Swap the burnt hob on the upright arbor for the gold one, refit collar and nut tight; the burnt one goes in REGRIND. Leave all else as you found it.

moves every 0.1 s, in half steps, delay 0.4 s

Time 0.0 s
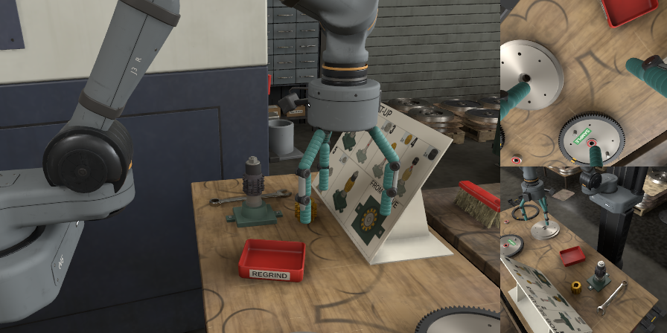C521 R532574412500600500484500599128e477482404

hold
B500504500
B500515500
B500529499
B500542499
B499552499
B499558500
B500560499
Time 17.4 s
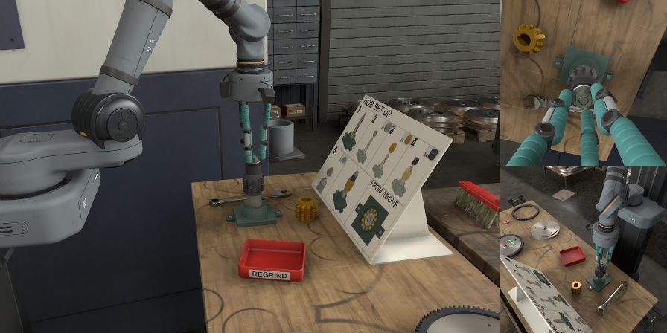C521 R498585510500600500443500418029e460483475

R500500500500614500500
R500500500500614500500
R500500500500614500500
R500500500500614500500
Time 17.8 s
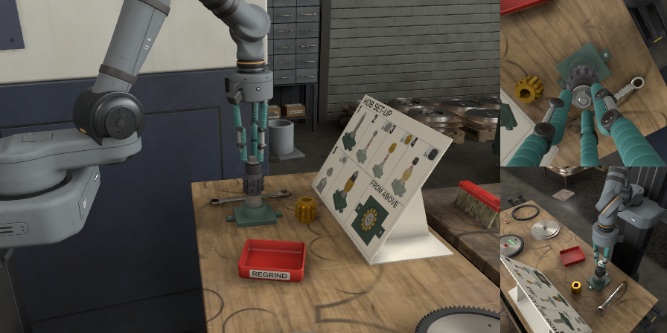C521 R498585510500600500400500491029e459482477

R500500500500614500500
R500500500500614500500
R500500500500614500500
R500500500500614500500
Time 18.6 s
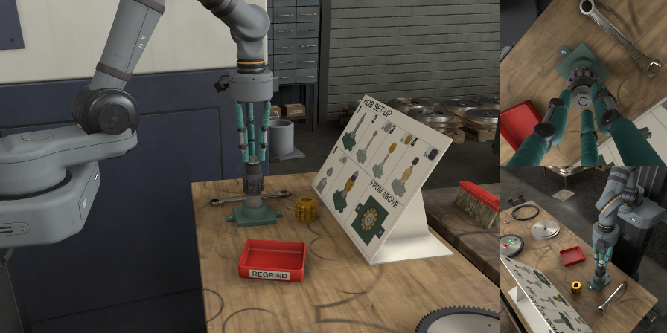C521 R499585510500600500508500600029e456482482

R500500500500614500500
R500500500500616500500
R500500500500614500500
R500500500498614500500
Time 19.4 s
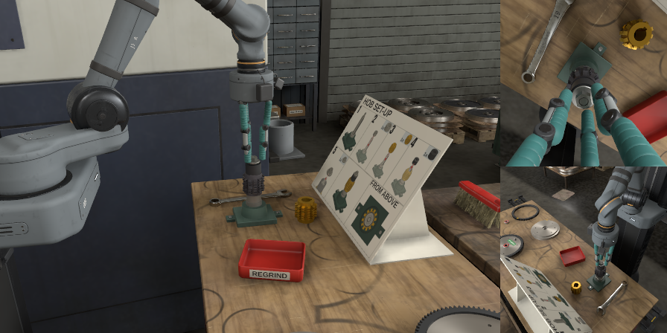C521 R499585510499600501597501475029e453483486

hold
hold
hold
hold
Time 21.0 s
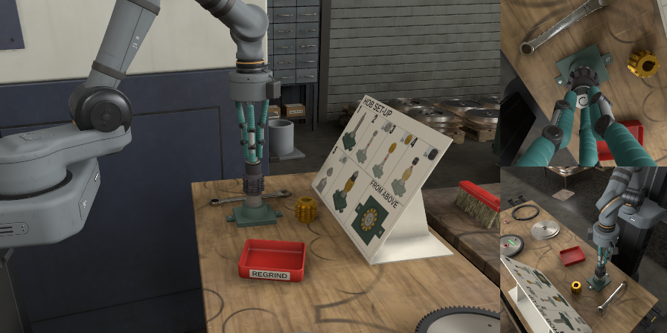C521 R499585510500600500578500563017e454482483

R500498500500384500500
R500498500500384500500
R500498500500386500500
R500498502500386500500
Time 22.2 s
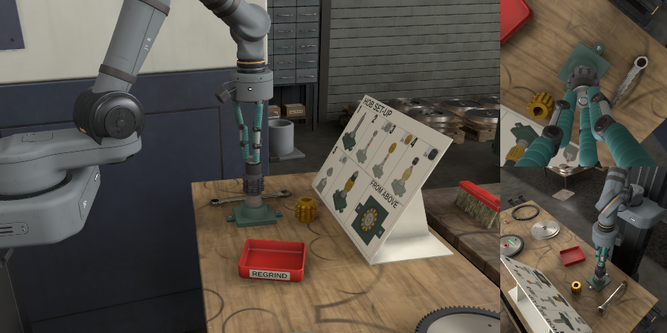C521 R499585509499600500401500484017e459482476

R500498502500394498500
R500498502500434498500
R500498502500476500500
hold
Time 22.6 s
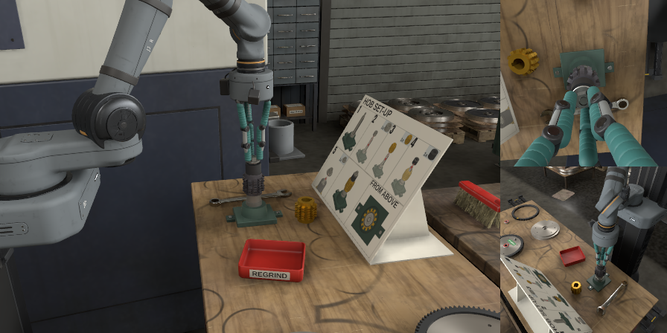C521 R498585509499600500448500414017e461483474

hold
R500500502500502500512
hold
hold
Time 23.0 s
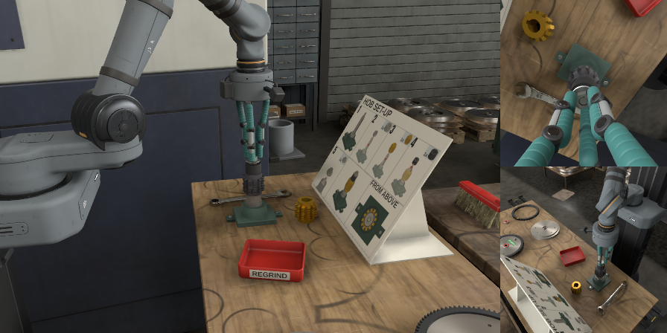C521 R498585509500600500487500401017e461483474

R500500498500500500500
R500500498500508500500
R500500498500548500500
R500500500500592500500e493494511
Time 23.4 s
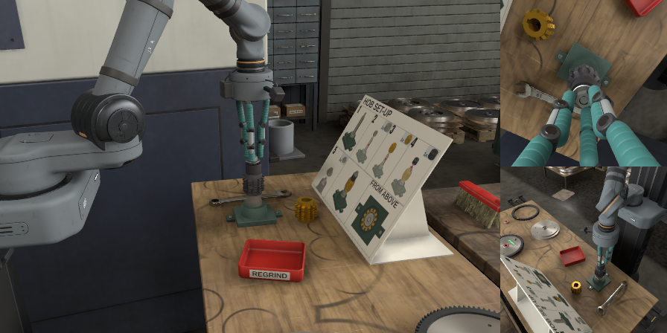C521 R498584510500600500487500401028e461483474

R500500500500612500500
R498500500500614500500
R500500500500614500500
R500500500500614500500
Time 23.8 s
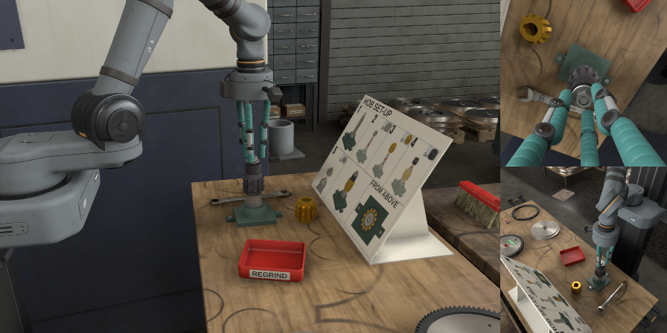C521 R499584510500600500463500407029e460483475

R500500500500614500500
R500500500500616500500
R500500500500614500500
R500500500500614500500
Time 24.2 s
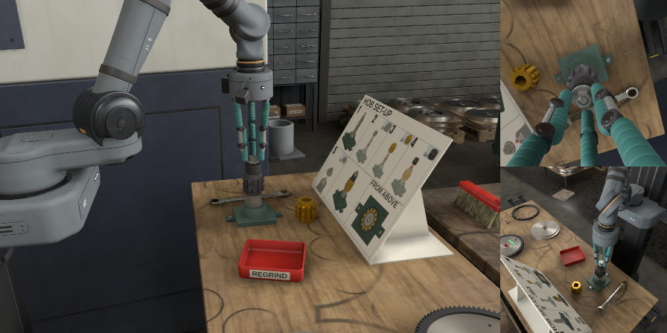C521 R499584510500600500405500469029e459482477

R500500500500614500500
R500500500500614500500
R500500500500614500500
R500500500500614500500
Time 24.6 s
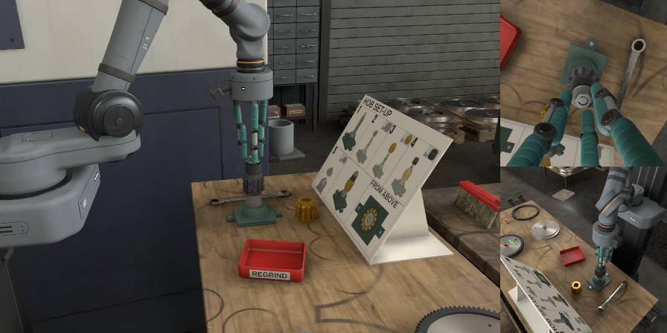C521 R499584510500600500415500553029e458481479

R500500500500614500500
R500500500500614500500
R500500500500614500500
R500500500500614500500
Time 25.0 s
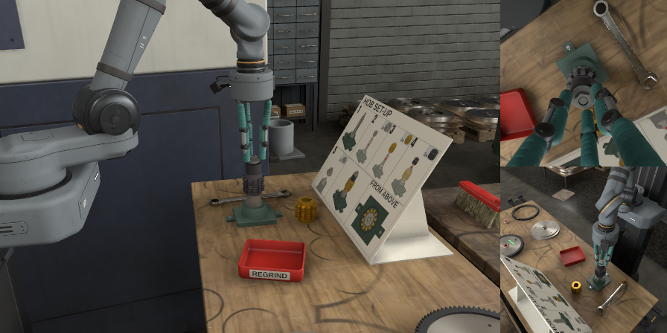C521 R499585510500600500486500599029e456481481

R498500500498614500500
R498500500498614500500
R500500500500614500500
R500500500500614500500
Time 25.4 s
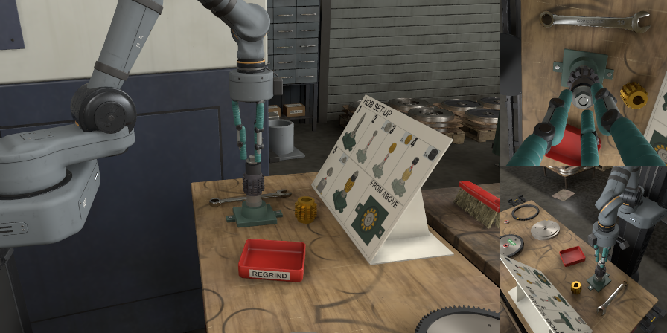C521 R499585510500600501567500574029e455481483

R500500500500614500500
R500500500498606500478
R500498500498566500500
hold
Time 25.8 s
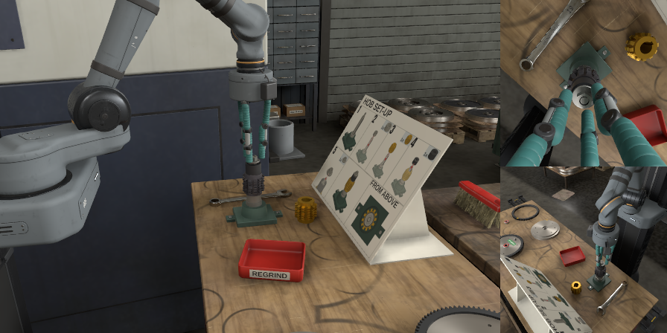C521 R498585510499600501600501497029e453482486

hold
hold
hold
R500500500500500500500
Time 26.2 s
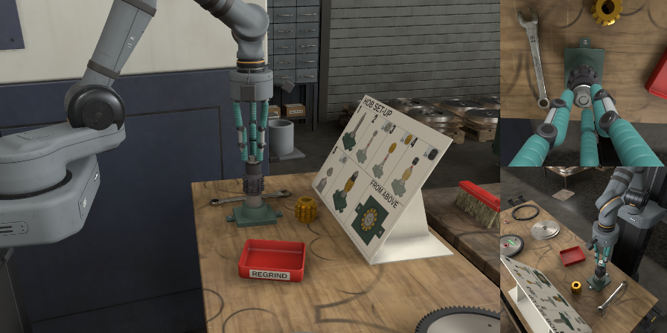C521 R498584510500600500579500439019e452482487

hold
R500500500500492500500
R500500500500452500500
R500500500500408500500
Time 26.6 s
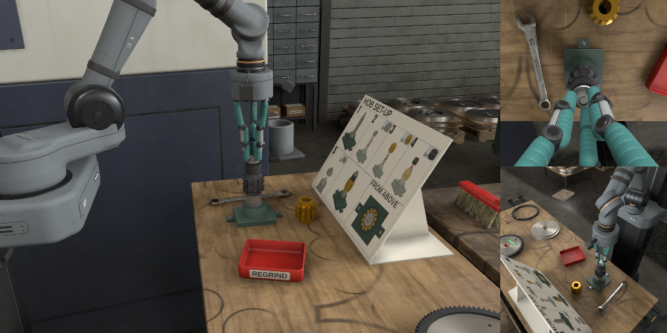C521 R499584510500600500579500439017e452482487

R500500500500388500500
R500500500500386500500
R500500500500386500500
R500500500500384500500
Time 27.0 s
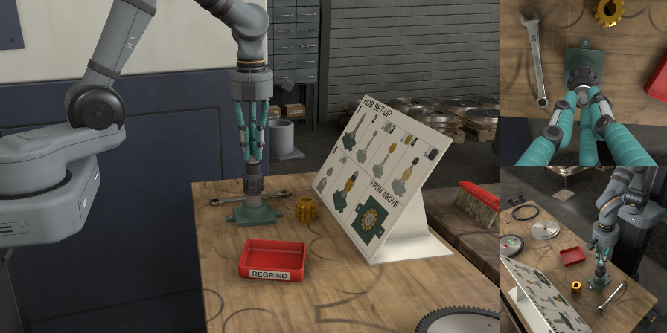C521 R499584510500600500592500461017e453482486

R500500500500384500500
R500500500500386500500
R500500500500386500500
R500500500500386500500
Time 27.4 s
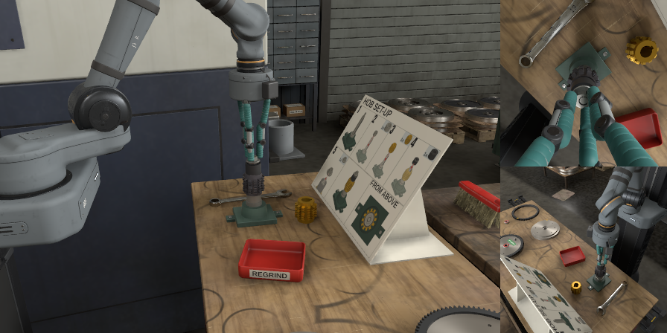C521 R499584510500600500589500545017e454481484

R500500500500386500500
R500500500500384500500
R500500500500386500500
R500500500500386500500
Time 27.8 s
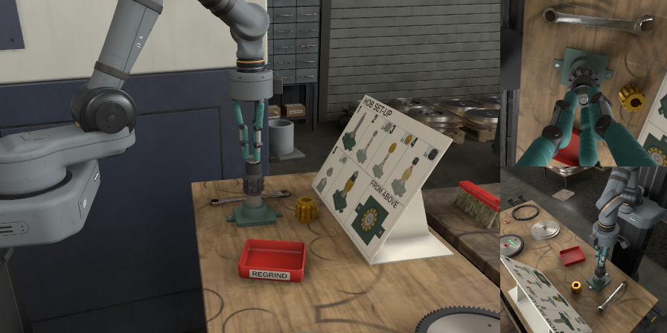C521 R499584510500600500523500597017e456481481

R500500502500386500500
R500500502500386500500
R500500500500386500500
R500500500500384500500
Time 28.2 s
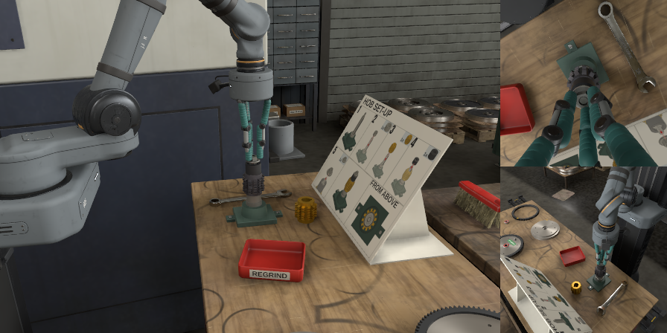C521 R499584509500600500440500580017e457481479

R500500502500386500500
R500500502500386500500
R500500502500384500500
R500500502500384500500
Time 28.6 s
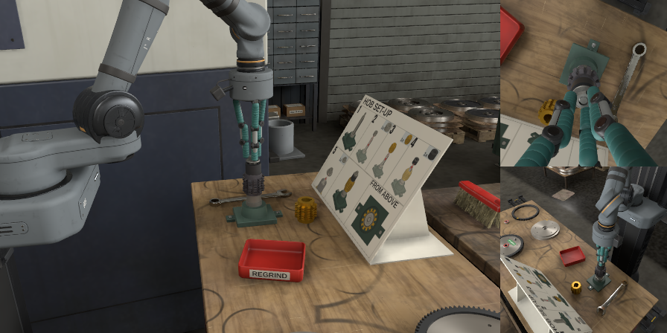C521 R498584509500600500400500506017e459482476

R500500502500386500500
R500500502500394500500
R500500502500434500500
hold
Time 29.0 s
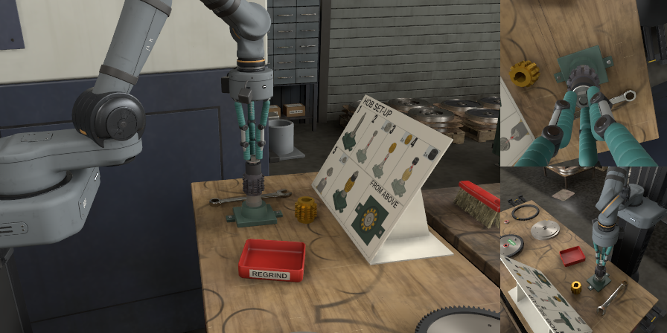C521 R498584509500600500432500427017e460483475

hold
hold
R500500502500500498512
hold
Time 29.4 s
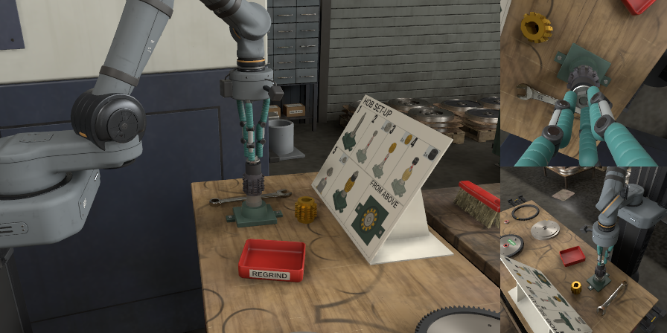C521 R498584509500600500487500401017e461483474

hold
hold
hold
hold
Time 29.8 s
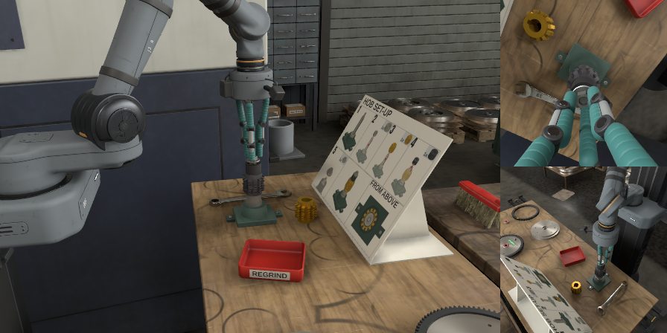C521 R498584510500600500487500401021e460483474

R500500498500526500500
R500500498500574500500e495496511
R500500500500604500500
R500500502500614500500
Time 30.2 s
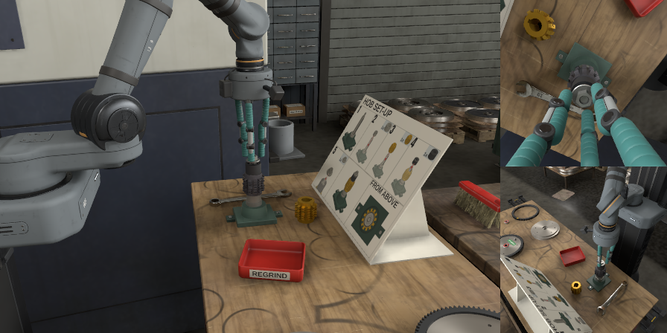C521 R498584510500600500487500401029e460483474

R500500500500614500500
R500500498500614500500
R500500500500614500500
R500500502500614500500
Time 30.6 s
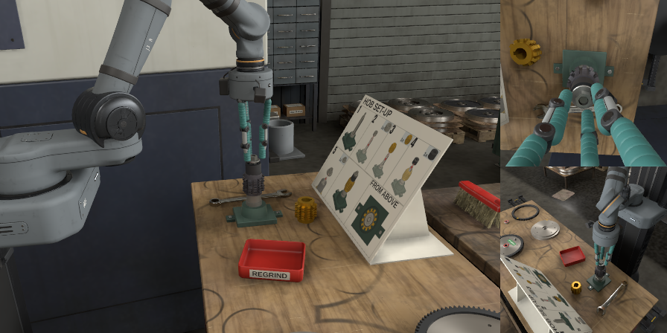C521 R498584510500600500427500432029e459482476

R500500502500614500500
R500500500500614500500
R500500498500616500500
R500500500500616500500
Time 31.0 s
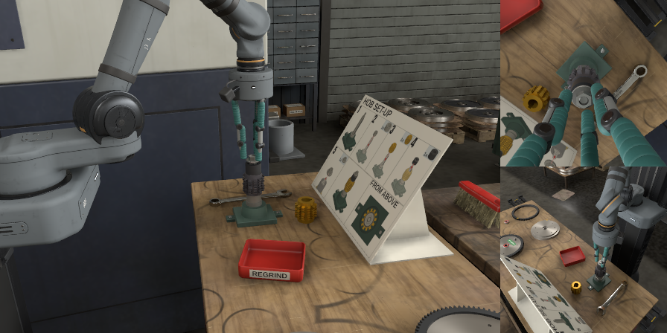C521 R498584510500600500401500512029e458482477

R500500500500614500500
R500500500500614498500
R500500500500612498500
R498500500500614500500
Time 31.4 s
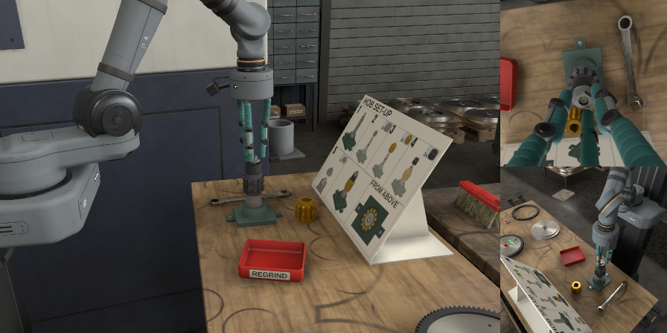C521 R499584510499600500446500584029e457481480

R498500500500614500500
R500500500500614500500
R500500500500614500500
R500500500500614500500
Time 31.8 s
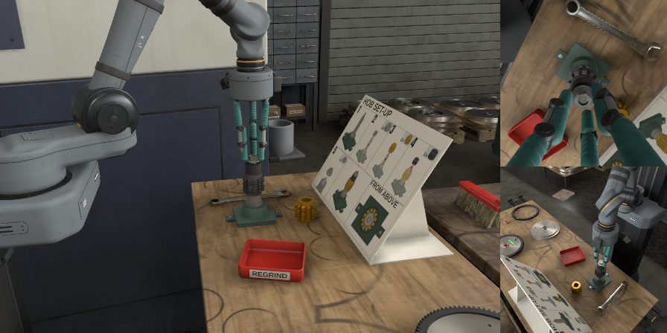C521 R498584509500600500529500596029e455481482

R500500500498616500500
R500500500498616500500
R500500502500612500500
R500500500500614500500
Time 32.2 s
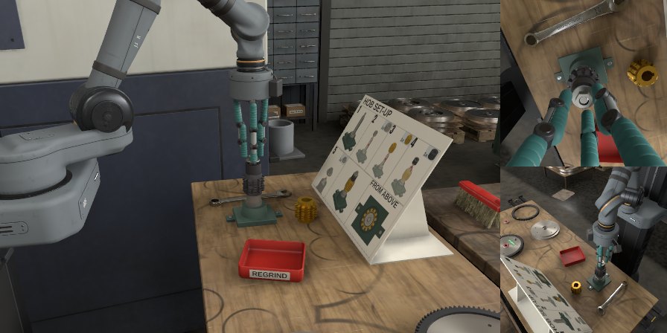C521 R498584509500600501592500540029e454481484

R500500498500588500478
R500500500498542500500
R500500500498510500500
hold
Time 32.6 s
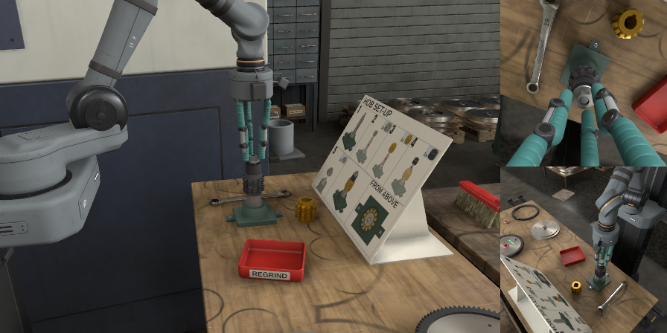C521 R498584510499600500589501455029e452482486

R500500500
hold
hold
hold
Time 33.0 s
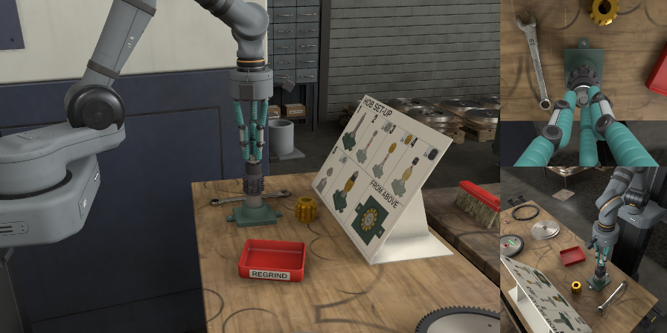C521 R499584510500600500579500439018e452482487

R500500500500474500500
R500500500500426500500
R500500500500394500500
R500500500500386500500
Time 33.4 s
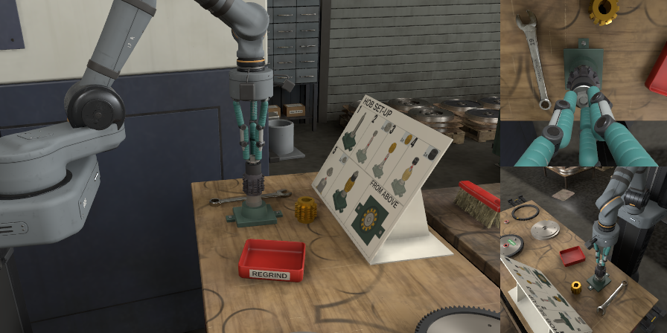C521 R499584510500600500579500439017e452482487

R500498500500384500500
R500498500500384500500
R500498500500384500500
R500498500500382500500
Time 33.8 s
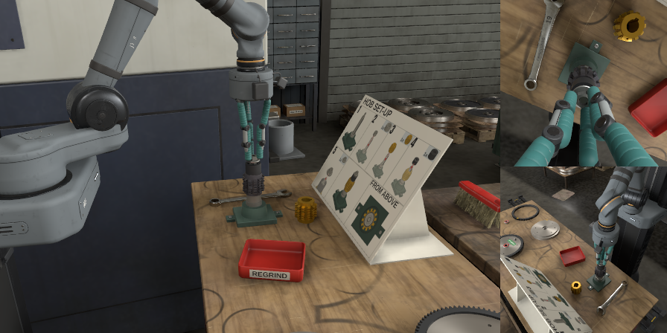C521 R499584510500600500600500503017e453482485

R500498500500384500500
R500498500500384500500
R500498500500384500500
R500498500500384500500
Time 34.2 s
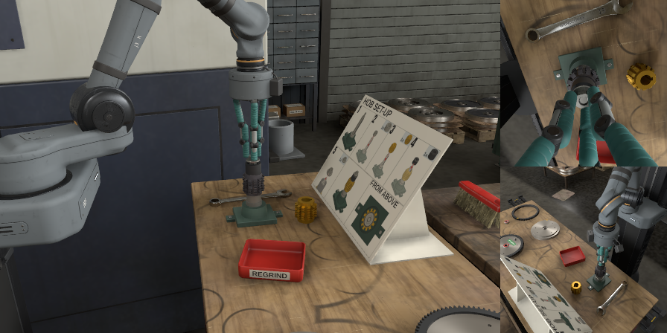C521 R499584510500600500560500580017e455481483

R500498500500384500500
R500498500500384500500
R500496502500384500500
R500496502500384500500
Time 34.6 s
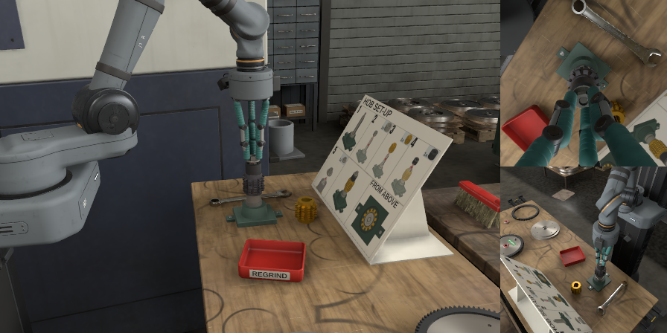C521 R499584509500600500477500597017e456481480

R500496500500384500500
R500496500500384500500
R500496500500384500500
R500496502500384500500
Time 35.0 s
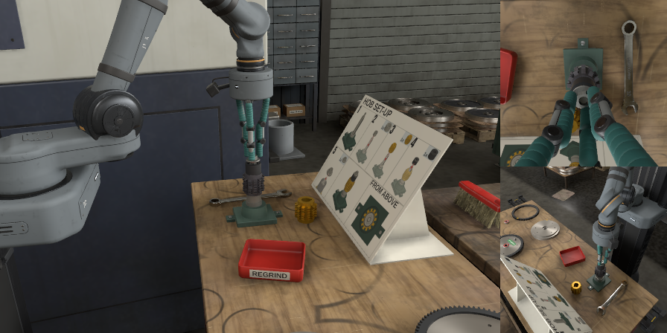C521 R499584509500600500410500544017e458481477

R500496502500410500500
R500498500500458500500
hold
hold
